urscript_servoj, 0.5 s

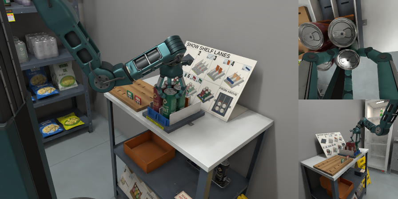R joints -2 20 99 48 -104 116, 493 110 157, 4 12 -99, -10 -99 -12, 47, tips 0 -33 152, 28 16 152, -26 15 152. Torso joints 833. Base. Camera 315 -748 600, 9 87 -48, 100 -10 2
servoj([-0.0333, 0.3556, 1.7270, 0.8362, -1.8077, 2.0190])
rq_move(173)
set_thumb([0.000, -0.033, 0.152])
set_index([0.028, 0.016, 0.152])
set_middle([-0.026, 0.015, 0.152])
set_torso([0.833])
set_base([0.000, 0.000, 0.0000])

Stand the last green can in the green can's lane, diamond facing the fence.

servoj([-0.0342, 0.3574, 1.7271, 0.8361, -1.8094, 2.0250])
rq_move(168)
set_thumb([0.000, -0.034, 0.152])
set_index([0.030, 0.018, 0.152])
set_middle([-0.028, 0.017, 0.153])
